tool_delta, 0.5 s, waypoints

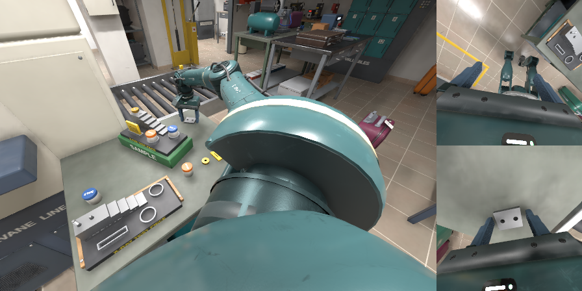R -144 459 678, 0 100 1, -99 0 17, 68. L -325 175 -124, 0 100 0, 42 0 91, 110. Base. Head -65 43. Camera 471, 0 69 73, 100 0 0

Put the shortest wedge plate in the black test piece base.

R500500501500500500474 L500500500 B500500500
